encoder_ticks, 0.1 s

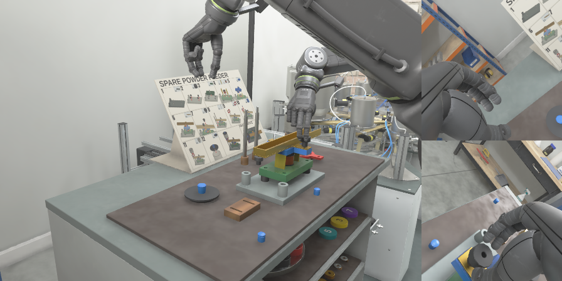R joints 102 52 -105 107 132 -62 -65, 430 -122 151, -2 5 -100, -31 95 5, 31, tips 13 18 104, 20 61 105, 5 61 105, -8 34 54, -18 33 50. L joints 135 39 -114 105 91 -71 64, 534 137 321, 0 0 -100, -100 0 0, 25, tips 13 -21 105, 20 -58 105, 5 -58 105, -8 -34 56, -18 -33 50. Torso joints 718. Base. Camera 29 688 397, 64 -71 -29, -75 -67 0
3211,2642,858,3270,3544,1341,1307,31,13,18,104,20,61,105,5,61,105,-8,34,54,-18,33,50,3580,2497,756,3242,3084,1245,2777,25,13,-21,105,20,-58,105,5,-58,105,-8,-34,56,-18,-33,50,718,0,0,2048

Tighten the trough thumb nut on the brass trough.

3194,2520,860,3136,3622,1124,999,31,13,18,104,20,62,106,5,61,105,-8,34,55,-18,33,50,3580,2498,756,3243,3084,1245,2777,25,13,-20,104,20,-58,105,5,-58,105,-8,-34,56,-18,-33,51,718,0,0,2048
